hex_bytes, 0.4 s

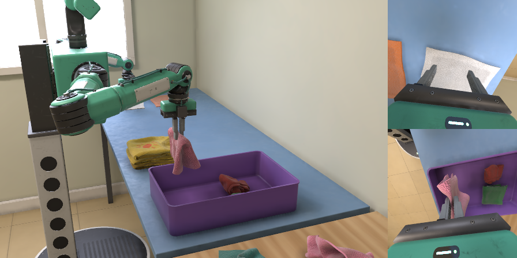R -60 489 1283, -2 100 -1, 95 2 32, 9. L -410 670 2427, 0 100 0, -94 0 -33, 78. Base. Camera 740, -1 34 94, 100 2 0

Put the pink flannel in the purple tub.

7846A4A448687F6802F588008008008008008004A9800800800
